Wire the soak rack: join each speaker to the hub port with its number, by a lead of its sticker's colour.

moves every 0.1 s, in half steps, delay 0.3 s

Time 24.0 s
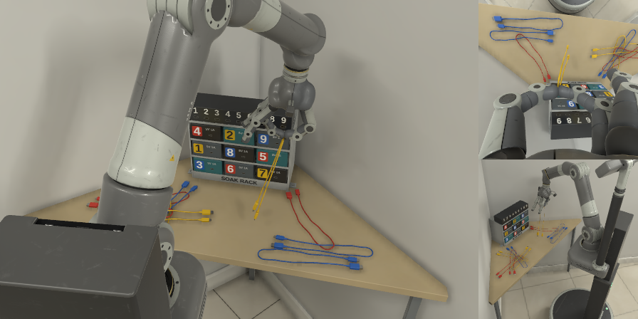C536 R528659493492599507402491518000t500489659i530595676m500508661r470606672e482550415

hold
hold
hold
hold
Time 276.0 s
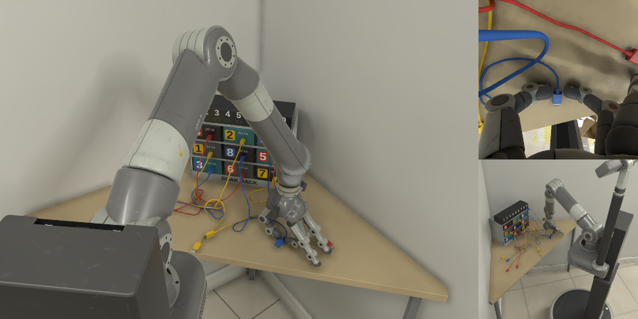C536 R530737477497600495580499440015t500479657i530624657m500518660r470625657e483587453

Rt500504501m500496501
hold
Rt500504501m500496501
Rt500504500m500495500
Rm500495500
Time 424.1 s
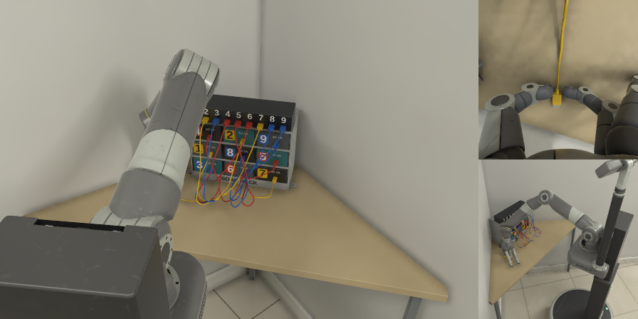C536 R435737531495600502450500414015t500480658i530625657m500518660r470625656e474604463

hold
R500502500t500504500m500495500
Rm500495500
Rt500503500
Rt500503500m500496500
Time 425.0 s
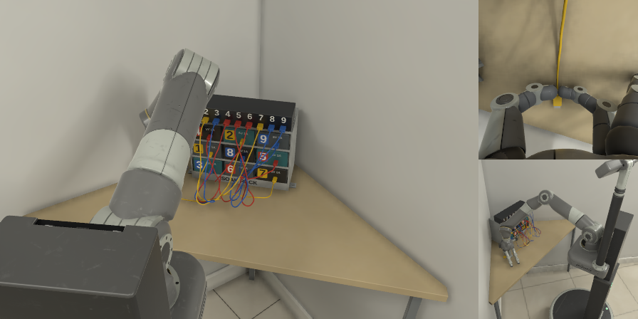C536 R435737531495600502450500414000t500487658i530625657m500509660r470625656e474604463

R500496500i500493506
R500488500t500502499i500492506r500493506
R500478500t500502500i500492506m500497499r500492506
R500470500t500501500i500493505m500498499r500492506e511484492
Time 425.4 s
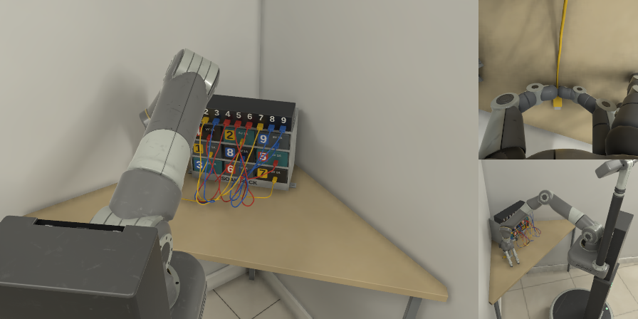C536 R435737531495600502450499414000t500487657i530621660m500508659r470620661e474604463

R500466500i500493505r500495504e511482492
R500468500i500495503r500496502e505482493
R500480500i500498501r500499501e502488495
Rr500501499e501496497
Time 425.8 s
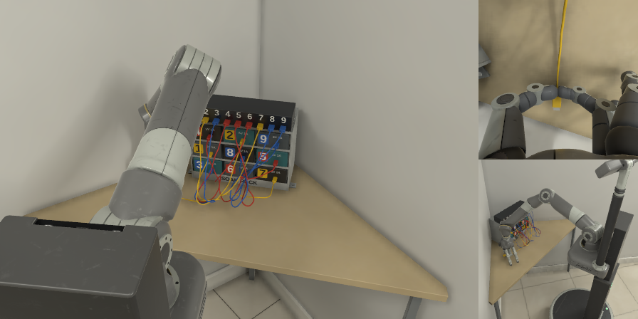C536 R435731530495600502450500413000t500487657i530612667m500508659r470612667e476600462

Rr500499500
Rr500500499
R500498500t500502499i500502499m500496498
R500482500t500505497i500501500m500491495r500500501
R500462500t500506497i500498502m500490495r500497502
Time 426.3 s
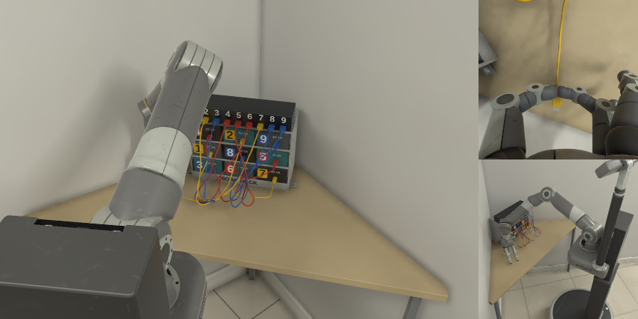C536 R435729531495600502450500413000t500487657i530610668m500508659r470610668e476599461

R499440498i500495503m500489494r500495503
R500420500t500504498i500497502m500493496r500498501
R500398500t500503499i500500499m500496498
R503386496498508501500i500505497r500505497
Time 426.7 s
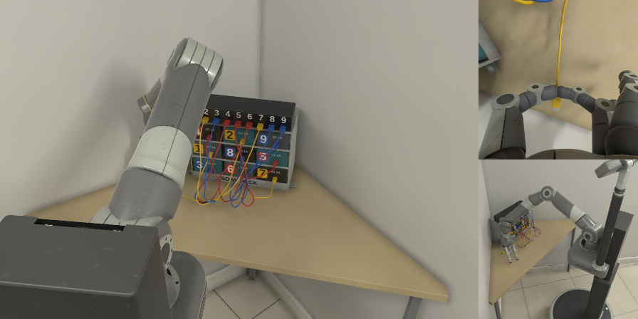C536 R435723530495600502450500414000t500488657i530610668m500507659r470609669e476594459

R510390488498530496500i500506496r500505497
R515402481496554493500i500506496m500495497r500505496
R524416481496568493500t500504498m500494497r500504497
R535426486496574493500m500493496
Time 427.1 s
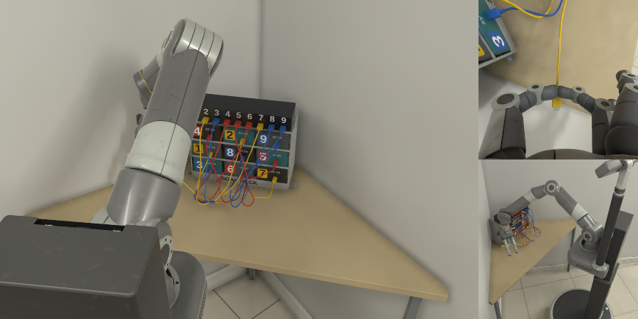C536 R436701530495600503445500416000t500488658i530610668m500507660r470610668e476579450

R550434492494574492500
R555444498494574492500t500505497m500492495
R560466502493574495500t500506497m500491495
R563486507493570495500m500490494r500499501
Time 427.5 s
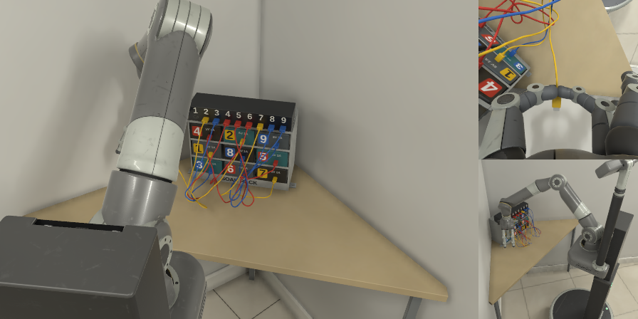C536 R442683526502600501411502455000t500488658i530614665m500507660r470615665e472568442

R559502521493558495500t500505497i500499501m500492495
R547510534494540497500t500503498i500501500m500495497
R531510538497522499500i500501499r500501499
R517504532500508500500i500502498r500503498
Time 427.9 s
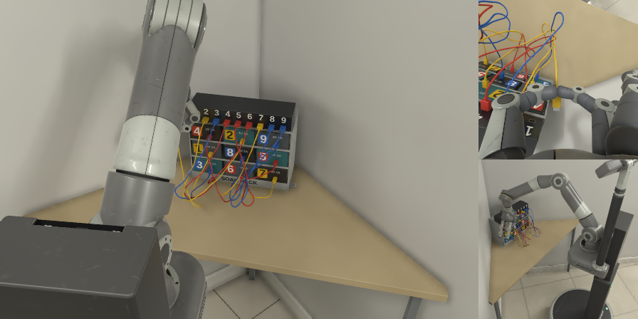C536 R456676527505600495400505508000t500488658i530615665m500507660r470615665e471569443

R507500517i500504497
hold
Rr500499500
R500500500i500504497r500499500
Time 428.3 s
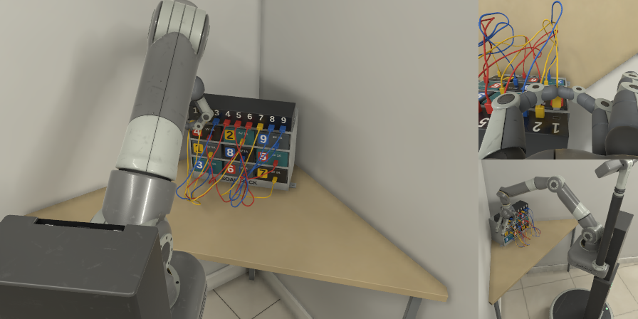C536 R462678534504600492403506522000t500488658i530613667m500507660r470616664e472575448

Rr500499501
R500500509r500499501
R501500515500502500500
R501500515
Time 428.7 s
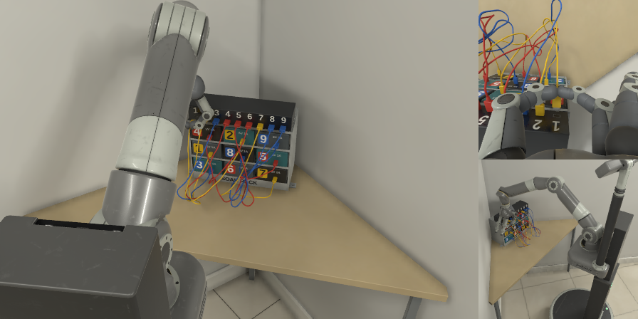C536 R462678534504600492403506522000t500488658i530619662m500507660r470616664e472575448

R502500512
R502498508
R502500504
R500500504503500501500
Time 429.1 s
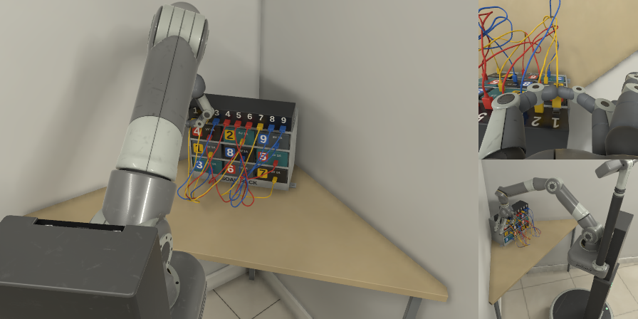C536 R462678537504600492403506523000t500488658i530620662m500507660r470615665e471577450

R500498504
R502496504504500498500t500504498i500499501m500493496r500498501
Ri500498501
R500498504t500503498i500499501m500495497r500499500
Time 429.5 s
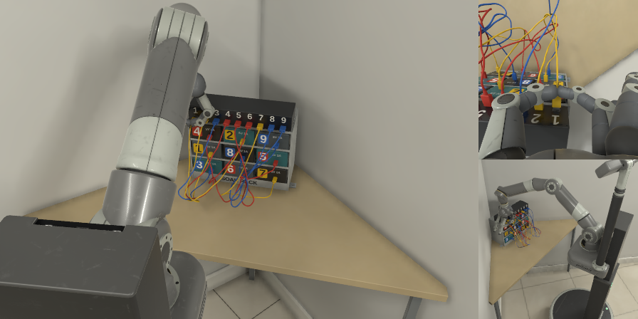C536 R462678538504600493403505523000t500488658i530620662m500507660r470615665e471578450

R502496508503500501500r500502499
R504496512i500499501r500503498
R505498518i500501499r500503498
R504498520502498499500t500504498m500494497
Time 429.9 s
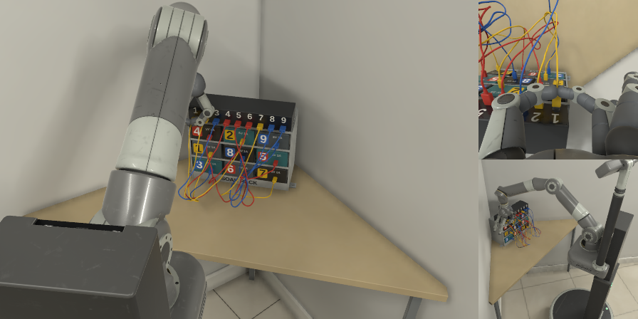C536 R462677539505600494403506523000t500488658i530618663m500507660r470613666e471577450

R505498522m500493496
Rt500505497i500499500m500492495
hold
Rt500506496i500497503m500491494r500499501
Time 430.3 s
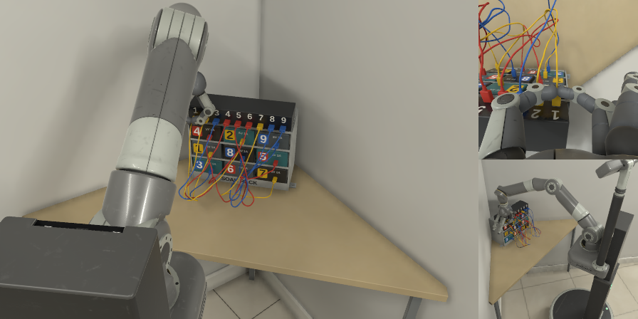C536 R462677541504600495403505523000t500487658i530619662m500507660r470616664e471579451

Rt500507496i500497502m500490494r500498501
hold
R502500508t500504497i500500499m500495496r500501499
R501500502t500497498i500507495m500504498r500507495
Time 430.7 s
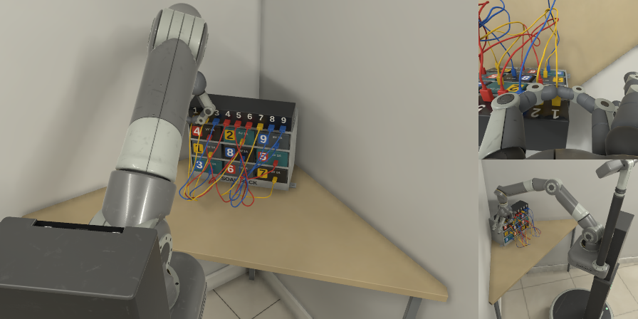C536 R462677541504600495403505523000t500487658i530617663m500507660r470616664e471579451

R500500500t500493500i500509493m500510500r500509494
Rt500492500i500508494m500511500r500508493
Rt500492501r500505496
Rt500496500i500504497
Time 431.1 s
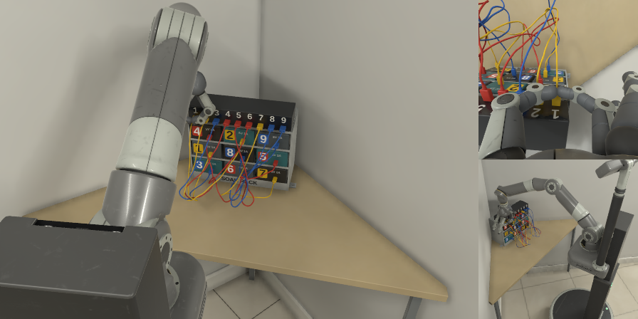C536 R462677541505600496403505523000t500486657i530619661m500508659r470618662e471578450

R498500496t500499500i500502498
R498498492
R498488492
R500478491501500502500i500502498
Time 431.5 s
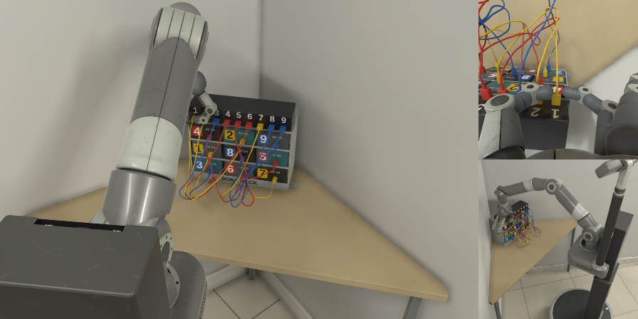C536 R462677541505600496403505522015t500479658i530624658m500518660r470625657e471578451

R498470483504500503500e513472477
R495464473504500503500
R492458464504500503500
R488460456503500505500
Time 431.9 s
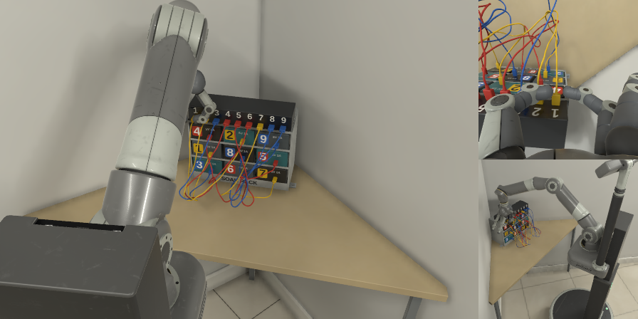C536 R462674539504600496403505522016t500479658i530623659m500518660r470625657e472574447

R490466456503500505500
R494472463
R496484480
R499496494
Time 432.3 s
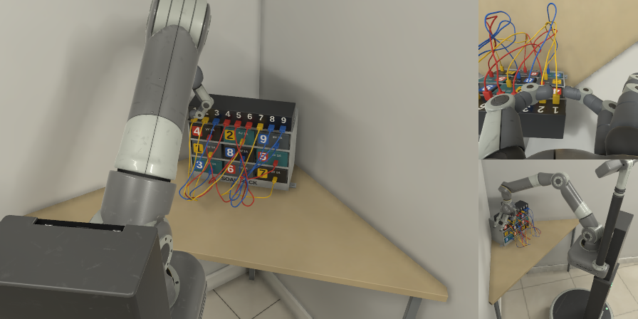C536 R460666530501600499403501523016t500479658i530623659m500518660r470625657e474563437

hold
R500500500
R498498496t500496500m500504500
R496494484t500487500m500513500
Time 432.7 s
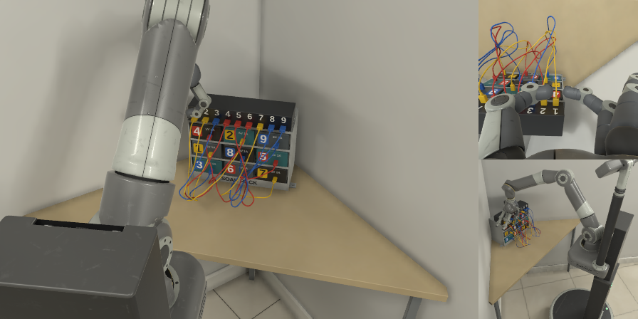C536 R459663527500600500403500522016t500479658i530623659m500518660r470625657e474561435

R494490467t500482505m500521508
R491484453t500482508m500519509
R486480444
R485478438
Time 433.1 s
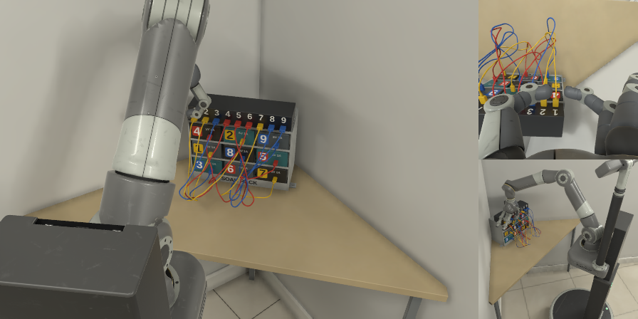C536 R459662524500600500403501522028t500473658i530623659m500525660r470625657e473558432

R486480435t500497502m500501501
R486480435
R488480439
R487482446
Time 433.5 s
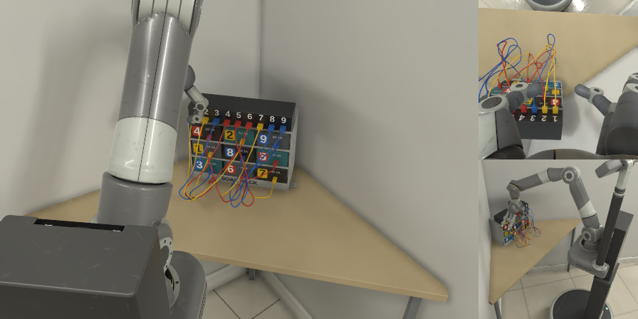C536 R456659513500600500403500522058t500459665i530623659m500540669r470625657e471552423

R490486456t500499500
R495490469t500499500
R496494480
R497496490
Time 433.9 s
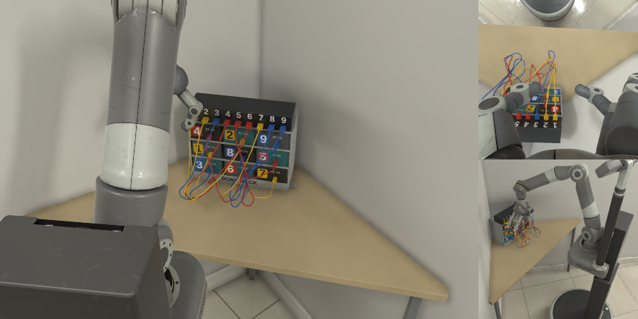C536 R453654499500600500403500523059t500458666i530623659m500541669r470625657e467544409

hold
R500500500
hold
hold
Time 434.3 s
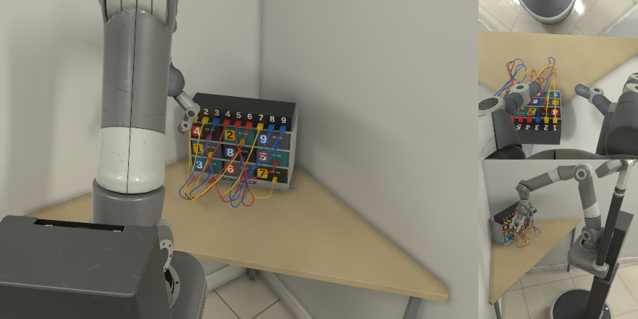C536 R452653495500600500403500522060t500457667i530623659m500541669r470625657e466543406

hold
hold
hold
hold
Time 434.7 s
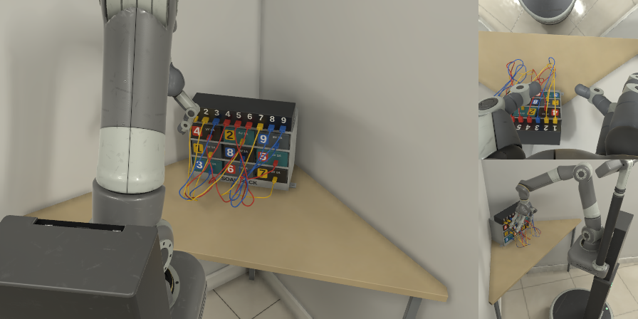C536 R452653495500600500403500523060t500457667i530623659m500541669r470625657e466543406

hold
hold
hold
hold
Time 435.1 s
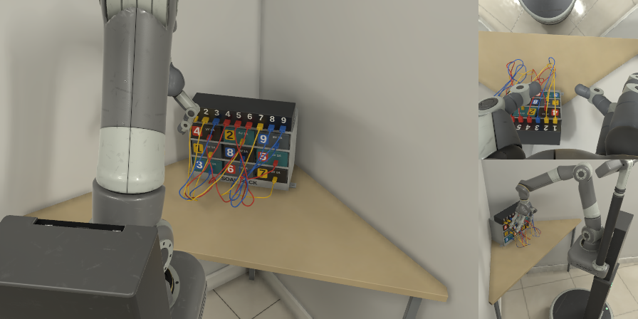C536 R452653495500600500403500522060t500457667i530623659m500541669r470625657e466543406

done
